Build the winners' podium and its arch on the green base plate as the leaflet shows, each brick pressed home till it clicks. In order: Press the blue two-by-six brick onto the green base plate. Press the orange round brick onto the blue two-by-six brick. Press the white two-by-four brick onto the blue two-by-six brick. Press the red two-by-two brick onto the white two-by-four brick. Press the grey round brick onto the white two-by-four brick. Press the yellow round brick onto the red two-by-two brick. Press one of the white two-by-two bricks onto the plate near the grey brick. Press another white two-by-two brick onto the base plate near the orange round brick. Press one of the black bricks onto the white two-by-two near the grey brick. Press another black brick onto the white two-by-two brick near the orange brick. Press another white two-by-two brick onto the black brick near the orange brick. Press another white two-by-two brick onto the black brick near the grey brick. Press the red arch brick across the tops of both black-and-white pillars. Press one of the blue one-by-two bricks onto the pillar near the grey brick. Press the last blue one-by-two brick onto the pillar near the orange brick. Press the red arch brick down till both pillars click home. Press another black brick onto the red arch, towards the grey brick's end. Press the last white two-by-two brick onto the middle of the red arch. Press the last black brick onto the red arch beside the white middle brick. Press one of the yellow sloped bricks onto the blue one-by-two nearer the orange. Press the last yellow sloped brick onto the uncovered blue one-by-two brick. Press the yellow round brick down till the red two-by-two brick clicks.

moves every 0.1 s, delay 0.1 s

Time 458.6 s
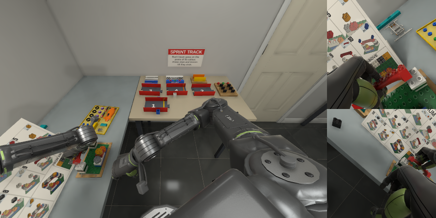C544 R462637290500600500401500489027t515518625i515576625m507544574r490540566l479539559e552585333 L399646319494600505600506497000t515457620i517448621m507454562r490457556l478458551e393561260

L500503499500500505500t504475488
L500503500501500506500i505526486
L500503500500500506500i505526485
L500504499500501505500i505527484
L500504499500500505500t504475487i505528484
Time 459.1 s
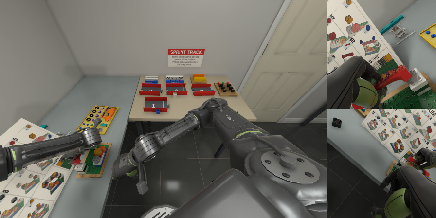C544 R462637290500600500401500489027t515518625i515576625m507544574r490540566l479539559e552585333 L397648319485599504599515497000t515457620i517448622m507454562r490457556l478458551e396563262

L500503499500500505500
L500502500500500504500i505528483
Lt504474487
L502501499i505528483
hold
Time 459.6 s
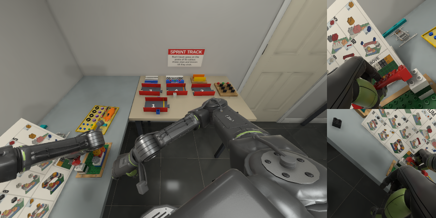C544 R462637290500600500401500489027t515518625i515576625m507544574r490540566l479539559e551585333 L396649319478597504597522498000t515457620i518448623m507454561r490457556l478458551e398565264

Li506529483
hold
Lt505473486
L501499499i506529482
hold
hold
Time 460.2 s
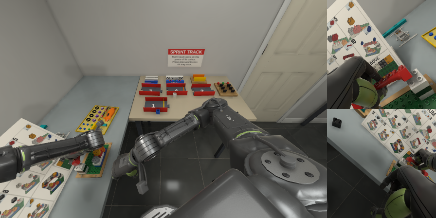C544 R462637290500600500401500489027t515518625i515576625m507544574r490540566l479539559e551585333 L396649319478597504597522497000t515457621i517448623m507454561r490457556l478458551e398564263

hold
L501499499
hold
Li506529482
Lt505474485i506528482
Lt505476486i506527483m500501501
Lt502489494i503512494
Lt500503499i501497501m500500501
Lt499505499i499494501
Lt499507500i497493501
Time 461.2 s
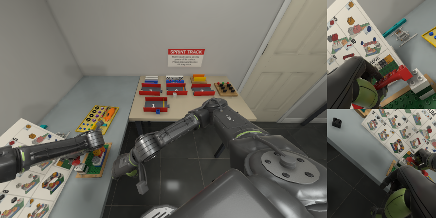C544 R462637290500600500401500489027t515518625i515576625m507544574r490540566l479539559e552585333 L396649319478597504597522497000t516458620i520447623m507454561r490457556l478458551e398564263

Lt499511502i497490501m500500502r500501502l500501502
Lt500511503i498492501m500502507r500501504l500501503
Lt500508503i499494501m500501506r500503505l501502506
Lt500506502i499496501m500502508r500501506l500501504
Lt500506502i499494501m499501507l500500502
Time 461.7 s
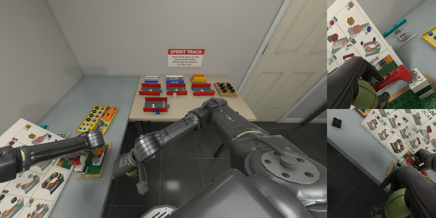C544 R462637290500600500401500489027t515518625i515576625m507544574r490540566l479539559e551585333 L396649319478597504597522497012t515471623i516435625m507455566r490459559l478460554e397564263

L502501499500500499500t500505501m499500506r500499503l500500502
L503503500m499500505r500500502
L502503500500500498500m500500506r500500502
L502503500500500497500l501500501
L502503499500500497500t501500500m500500506r500500501l501500501
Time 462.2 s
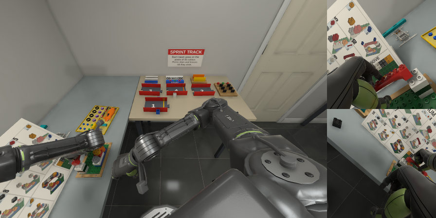C544 R462637290500600500401500489027t515518625i515576625m507544574r490540566l479539559e551585333 L396649320479598505598521498020t514477624i515429626m506456571r490460565l478460558e397564264

Lm500500507
Ll500501501
hold
Lm500500506
Li500502500m500500505
L501504500t500497500i500504499m500500501
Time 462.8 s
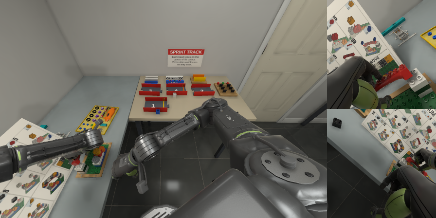C544 R462637291500600500401500489027t515518625i515576625m507544574r490540566l479539559e551585333 L396648320481598505598519498020t515477624i515429626m506457574r490460566l479461559e396564263

L501503500t500490498i501511497m500500498r500500498l500499499
L502503500500501499500t501483496i502517495m500500497r500500497l501500497
L504502500500501498500t501484496i502515496m500500497l501499497
L504500499t500506502i499492502m500500502r500500502l500500501
L503497498500499499500t499513503i498485504r500500502l500500502
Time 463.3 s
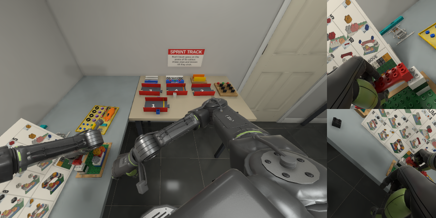C544 R462637290500600500401500489027t515518625i515576625m507544574r490540566l479539559e551585333 L398649320483598505599517497000t516463621i517444622m507457571r490460563l479461557e397564262

L503497498500499498500t499514503i498485503
L503498499500500498500t499505501i499496501m500500502r500500501l500500501
L502499499500500498500t500500501
L501499499500500498500t500498500i500502500
hold
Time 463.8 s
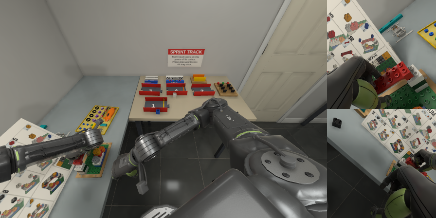C544 R462637290500600500401500489027t515518625i515576625m507544574r490540566l479539559e551585333 L399649319487599504599514498018t515476625i515430626m507457575r490460566l478461559e396564262

Lm499499500
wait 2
L500498500500499498500t500506500i500494500
L500497501499499496500
L500495501498499494500
L500494501498498494500
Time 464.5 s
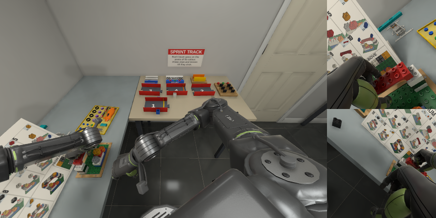C544 R462637290500600500401500489027t515518625i515576625m507544574r490540566l479539559e551585333 L399648320490599504599510498023t515479625i515426626m506456575r490460566l478461559e395563261

L500492501498498495500
L500491501499499496500t500499500i500501500
L500491500499499497500
L500493499499499498500
L500495499i500501500
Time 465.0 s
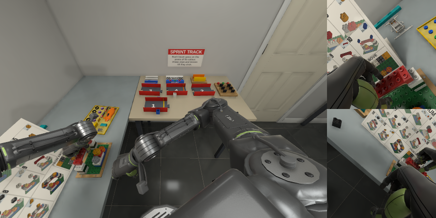C544 R462637290500600500401500489027t515518625i515576625m507544574r490540566l479539559e551585333 L399645320499600500600501501025t515480625i515425626m506456575r490460566l478461559e394561260

hold
hold
Lt500494500i499506500
hold
Lt500494500i500507500
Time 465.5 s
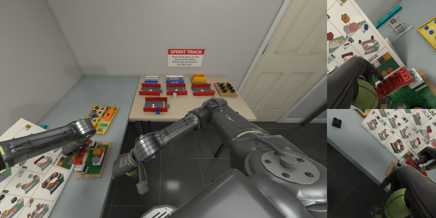C544 R462637290500600500401500489027t515518625i515576625m507544574r490540566l479539559e551585333 L399644320500600500600500501020t515477625i515428626m506456574r490460566l478461559e393561260

Lt500495500i500507500
Lt501493498i501509498
Lt502479493i503523492m501500497r500500498l501500498
Lt504465485i506535484r500500497
Lt504461482i507537482m500500497l501500497
Lt504461482i507537482m500500497r500500497
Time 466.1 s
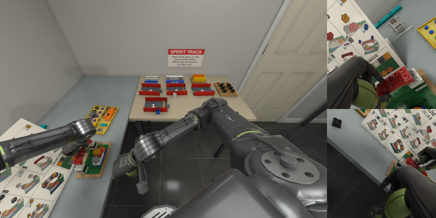C544 R462637290500600500401500489027t515518625i515576625m507544574r490540566l479539559e551585333 L399644320500600500600500501014t515473624i515433625m507456572r490460564l479461558e394561260

Lm500500497r500500497l500500498
Lt505462483m500500497l500500498
Lm500500497r500500497l500500498
hold
Lm500500497r500499497l500499498
hold
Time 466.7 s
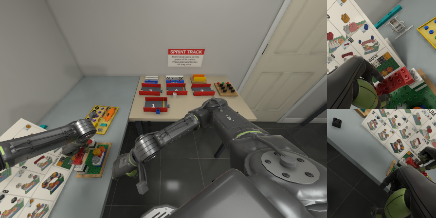C544 R462637290500600500401500489027t515518625i515576625m507544574r490540566l479539559e551585333 L399644320500600500600500501014t515473624i516433626m506456567r491460559l479461554e394561260

Lm500500497l500499498
Lm500499498r499499498
hold
L503500497500499500500
L505502495500498501500m500500499r500498499l500499499
L503501498500498501500
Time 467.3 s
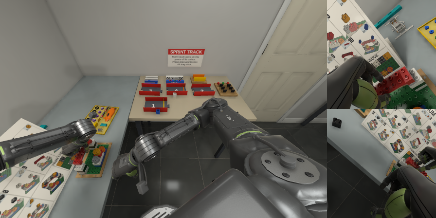C544 R462637290500600500401500489027t515518625i515576625m507544574r490540566l479539559e551585333 L400644320500600500600500502014t515473624i515433626m506455563r490458556l478459552e394561260

L501500501
L500500499
L499500497
L499500499
L499500501e502498502
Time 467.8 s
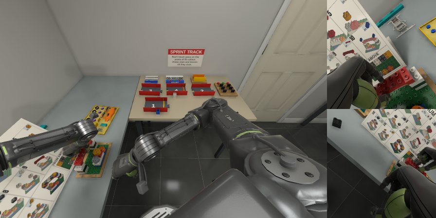C544 R462637290500600500401500489027t515518625i515576625m507544574r490540566l479539559e551585333 L400644320499600500600501504014t515473624i515433625m507455562r490457556l478458551e394562260

L500501500
L501502499
hold
L501502498
hold
hold
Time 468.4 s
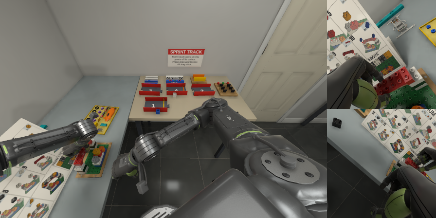C544 R462637290500600500401500489027t515518625i515576625m507544574r490540566l479539559e551585333 L400644320498600500600502504014t515473624i515433626m507455562r490457556l478458551e394561261

Lt503480494i503520494
L501501499t501500500i500501500
Lt500502500i500498500
Lt500504500i500496500
Lt500508500i500494500m500501503r500501502l500501501
L500497499t500506500i500494499m500501507r500504504l501502505
L500487499t500503500i500498500m500501509r500501505l500501504
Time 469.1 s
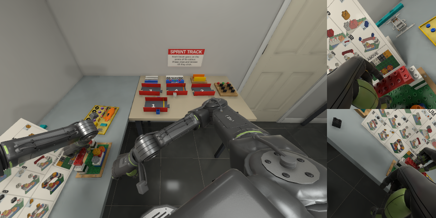C544 R462637290500600500401500489027t515518625i515576625m507544574r490540566l479539559e551585333 L400645320499600499600501504023t515479624i515427626m507456564r490457557l478459551e395561261

L500479499t500492500i500508500m500500509r500501509l501501507
L500484499t500487500i500511500
L500493499500501499500t500488500i500513500
L500498500t500492500i500507500r500500501
Lt501492498i501511497m500500499r500500499
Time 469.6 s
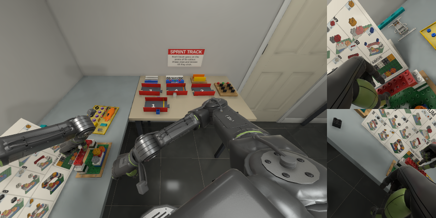C544 R462637290500600500401500489027t515518625i515576625m507544574r490540566l479539559e551585333 L400639320499600500600501503007t515469624i515437626m507456574r490459566l479461559e393558260

L501499499500501500500t500497500i500504500m499500500r500501500
L501499499t500494498i501508498m500500499r500500499
L500500499t501482493i503518492m500500497r500500497l500500498
Lt500498499i500503499m500501500r499500500l500501500
L500501499t501490497i502509497m500500499r500500499l500500499
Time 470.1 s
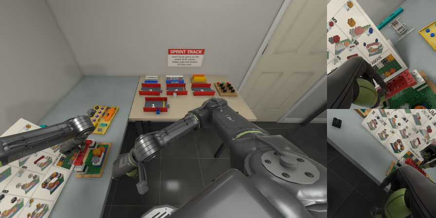C544 R462637290500600500401500489027t515518625i515576625m507544574r490540566l479539559e551585333 L400639320500600500600500502000t515459622i517449623m506456572r490460564l479461558e393558259

L501503499t500505502i499494502m500500502r500500502l500500501
L501509498500500499500t500502501i499498501m500500499r500500499l500500499
L500513498499500499500t500504502i499494502m500500502r500500501l500500501
L499516498499500499500i499494502m500500501r500500501
L500518497t500505502i499494502e503508502
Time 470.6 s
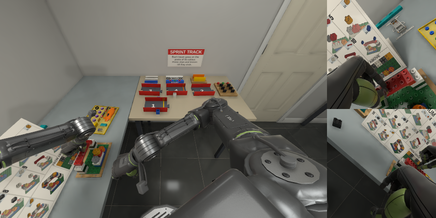C544 R462637290500600500401500489027t515518625i515576625m507544574r490540566l479539559e551585333 L400641321500600499600500502000t515459623i516446624m506457574r490460565l478461559e392560260

L499519496498501499500t500507503i499494502e503507502
Lt501509503i499494502
Lt501510503i499493502
L498519496499500499500t501512504
L498517496t501519503i498486501
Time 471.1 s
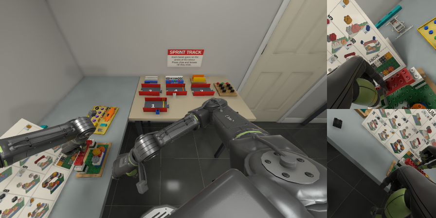C544 R462638291500600500401500489027t515518625i515576625m507544574r490540566l479539559e550585334 L399642321501600499600499502000t515458623i516446625m506457574r490460566l478461559e392560261

L499507496t501534502i498471500
L499493497t501540501i498467499
L498473503500503499500t501524500i499468499
Re500500500 L500456510501506497500t500507499i500482499e495474496
L501450513500508496500t499492500i500505501e498473498
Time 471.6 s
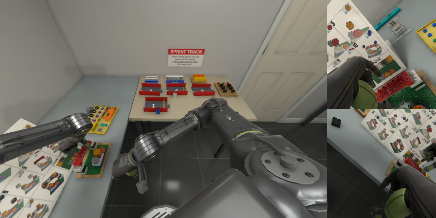C544 R462638290500600500401500489027t515518625i515576625m507544574r490540566l479539559e552585332 L400635321503600498600497498044t516493624i515412624m506456574r490460566l478461559e393557258

L501451517500508496500t499490500i500513502e501477500
L500452520500508496500i500513501e503479501
L500453521500508496500e505479502
L500454521500508496500e507480503
L500454520500508497500
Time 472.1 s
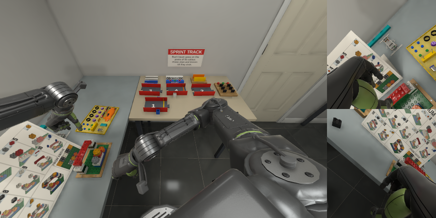C544 R462637290500600500401500489027t515518625i515576625m507544574r490540566l479539559e551585333 L400609332510599497598489484028t515483624i515424625m506456574r490460566l478461559e392543258

L500455519500507497500
L500458517500506497500
L500467513500505497500
L501476510500504498500
L501488505
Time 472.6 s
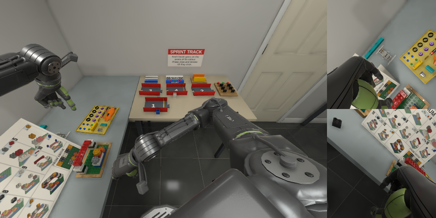C544 R462637290500600500401500489027t515518625i515576625m507544574r490540566l479539559e551585333 L400588342516599495595483472027t515482624i515424625m506456574r490460566l478461559e398535261

L500496500501501500500
hold
hold
hold
hold
B500501502
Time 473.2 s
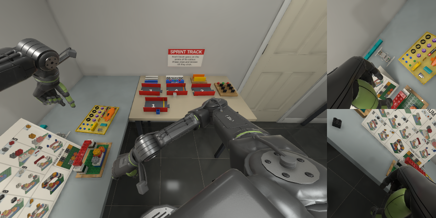C544 R462637290500600500401500489027t515518625i515576625m507544574r490540566l479539559e551585333 L400586343516599495594483471027t515482624i515424625m506456574r490460566l478461559e399534262

B501503508
B502507518
B503511527
B504515536
B505518544
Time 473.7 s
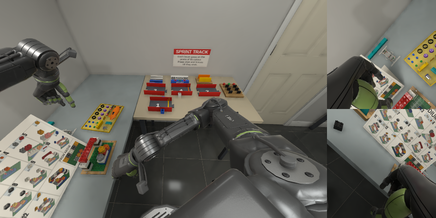C544 R462637290500600500401500489027t515518625i515576625m507544574r490540566l479539559e550585332 L400586343516599495594484471027t515482624i515424625m506456574r490460566l478461559e397534261

L499499498 B506521552
B507524558
B507526564
B507528570
B507530574
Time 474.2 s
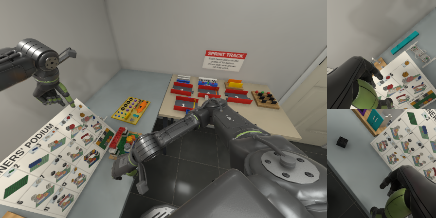C544 R462637290500600500401500489027t515518625i515576625m507544574r490540566l479539559e551585332 L400586343516599495594483471027t515482624i515424625m506456574r490460566l478461559e398534261

B507531577
B507532579
B508533581
B508533580
B508532579
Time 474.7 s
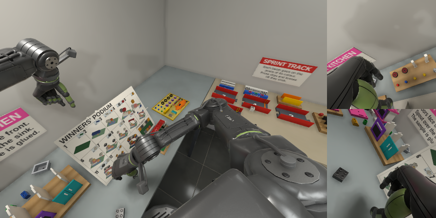C544 R462637290500600500401500489027t515518625i515576625m507544574r490540566l479539559e551585332 L400586343516599495594483471027t515482624i515424625m506456574r490460566l478461559e398534261

B507531576
B507530573
B507528569
B507526564
B506523558
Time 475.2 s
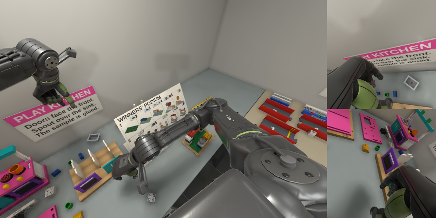C544 R463637290500600500401500489027t515518625i515576625m507544574r490540566l479539559e552585333 L400586343516599495594483471027t515482624i515424625m506456574r490460566l478461559e399534262

B505520550
B505517543
B504514534
B503511526
B502507517
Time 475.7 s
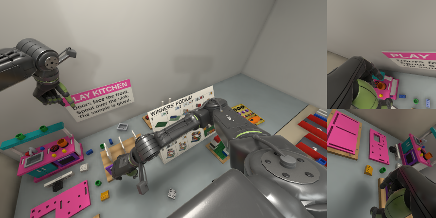C544 R463637290501600500401501489027t515518625i515576625m507544574r490540566l479539559e552585333 L400586343516599495594483471027t515482624i515424625m506456574r490460566l478461559e399534262

B501503508
hold
hold
hold
hold
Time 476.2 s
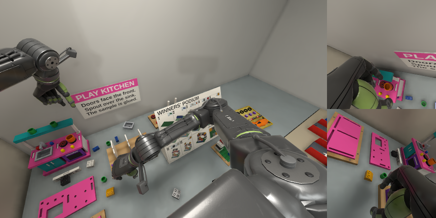C544 R462637290500600500401500489027t515518625i515576625m507544574r490540566l479539559e551585333 L400586343516599495594483471027t515482624i515424625m506456574r490460566l478461559e398534262

hold
hold
hold
hold
R494493509499504500500 L501489499
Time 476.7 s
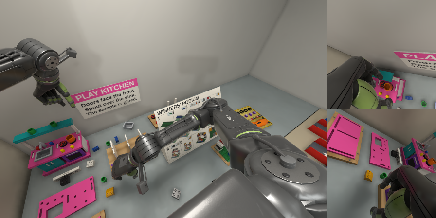C544 R462637290500600500401500489027t515518625i515576625m507544574r490540566l479539559e552585333 L400586343516599495594483471027t515482624i515424625m506456574r490460566l478461559e399534262

R487487521497508500500 L501480499
R480485532495511500500 L500478499
R476486539495514500500 L500482498499500499500
R472487541495515500500 L500489498
R469488540494515501500e483492503 L501495499
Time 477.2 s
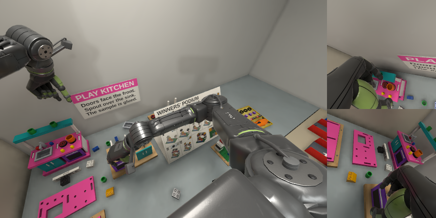C544 R454632303500600493400500505027t515518625i515576625m507544574r490540566l479539559e549581334 L400578343517598495594483471027t515482624i515424625m506456574r490460566l478461559e400531262

R465492537495515502500e478494502
R462494533495515502500e472499499
R458498528495515502500
R455501523496515502500
R453505519496515502500
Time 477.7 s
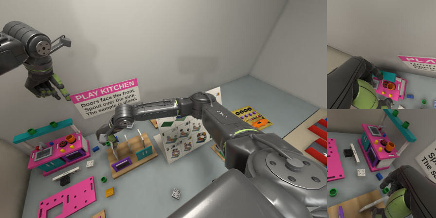C544 R434628322494598482406500533027t515518625i515576625m507544574r490540566l479539559e536580334 L400577343517598494594482471027t515482624i515424625m506456574r490460566l478461559e400531262

R453509516496515503500
R456517513496515504500
R460525511496514504500
R470533508498511503500
R482539504499507502500e476514480
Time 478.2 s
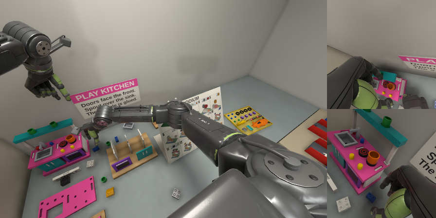C544 R409635332484596476418501558027t515518625i515576625m507544574r490540566l479539559e514585326 L400577343517598494594482471027t515482624i515424625m506456574r490460566l478461559e401531262

R492536501
R498526500501501501500
R502514499
hold
hold
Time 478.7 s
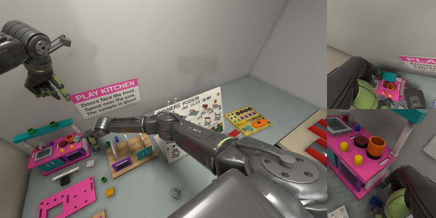C544 R403651333481595476422500563027t515518625i515576625m507544574r490540566l479539559e507591318 L400577343517598494594482471027t515482624i515424625m506456574r490460566l478461559e401531262

R501499499
hold
hold
hold
L502499499
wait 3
R501501500t500506500i500495500
R501503501
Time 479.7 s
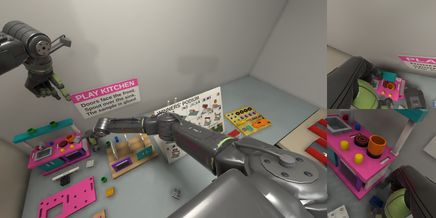C544 R403652333481595476422500563027t515518625i515576625m507544574r490540566l479539559e507591318 L400577343517598494594482471027t515482624i515424625m506456574r490460566l478461559e401531262

R502504501i500495500
R502504501500501500500t500505500i500495500
R502509500t500505500i500495500 L502499499
R501513499t500505499i500495499e494501494
R501512499t501517495i502483495m500500498r500501498l500500498
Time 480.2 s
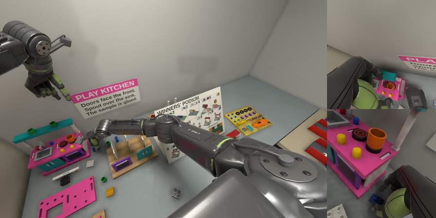C544 R404656334481595476423500563014t515527625i515568626m507544574r490540566l479539559e506592317 L400577343517598494594482471027t515482624i515424625m506456574r490460566l478461559e401531262

R501507500t500505500i500495500m500500501r500501500l501500500
R502504499l500500501
Rt501508498i501494498m499500500r500499500l501500500
Rt502523490i504478490m500500497r500500497l500500498 L501499499
R501496499t504533483i506469483l501500497
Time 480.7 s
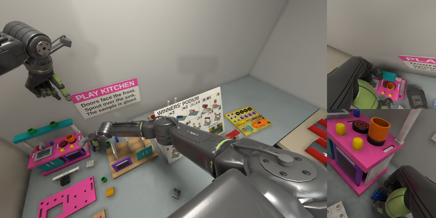C544 R403660334481595476423500564003t515534624i516560624m506544574r490540565l479539559e504593315 L400577343517598494594482471027t515482624i515424625m506456574r490460566l478461559e401531262

R501485499t504531484m500500497r500500497
R502472498t504532484i506468483m500500497r500500497l501501497 L502501499500501500500
R506461492i506468483m500500497 L507510500500504500500
R511457483m500500497r500500497l500500498e518486519 L513522502501507501500
R516462471t506532484m500500497r500500497l500500498e520489517 L519535503501511501500
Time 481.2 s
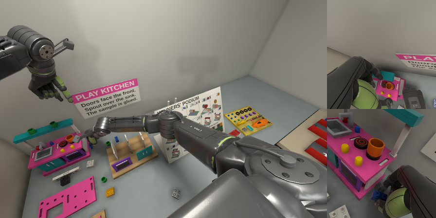C544 R405647332480595477423500564001t514536623i516560624m507544569r490540561l479540555e508590320 L402581343517598494593482467027t515482624i515424625m506456574r490460566l478461559e400532262

R521472461e521496513 L522543504500513500500
R526482457499499500500m500500497r500501498l500501498e521503509 L523546504500514500500
R530488456e522506506 L523546505500515500500
R534493458m500500497r500501498e522508504 L523546505500515500500
R537498461e523510502 L523546505501514500500
